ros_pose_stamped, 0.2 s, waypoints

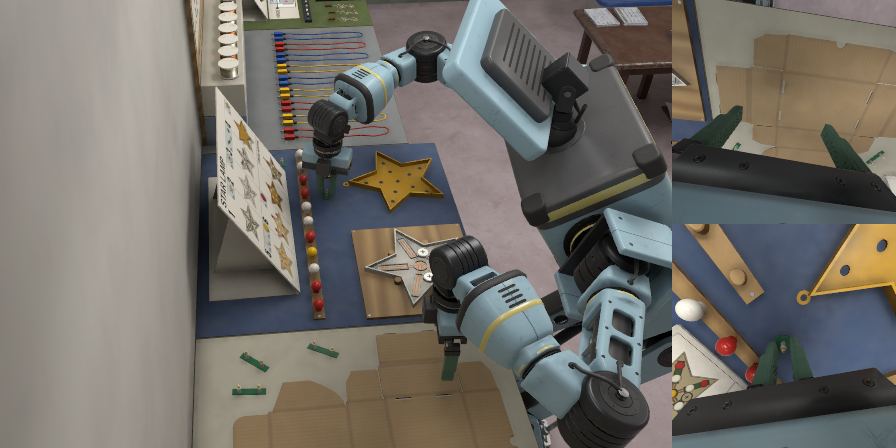R 568 -274 19, 1 1 -100, -97 25 0, 18. L 360 318 155, 0 0 -100, 0 100 0, 110. Base. Camera 569 1186 1222, -1 -74 -67, -100 0 1
right_pose: {position: {x: 0.5683, y: -0.2744, z: 0.0190}, orientation: {x: -0.613, y: 0.790, z: 0.000, w: 0.004}}
right_gripper: {position: 0.0179}
left_pose: {position: {x: 0.3602, y: 0.3178, z: 0.1546}, orientation: {x: 0.000, y: -1.000, z: 0.000, w: 0.000}}
left_gripper: {position: 0.1100}
base: {forward: 0.0000, left: 0.0000, turn_left: 0.000}

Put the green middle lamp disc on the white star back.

right_pose: {position: {x: 0.5685, y: -0.2743, z: 0.0189}, orientation: {x: -0.612, y: 0.791, z: 0.000, w: 0.004}}
right_gripper: {position: 0.0000}
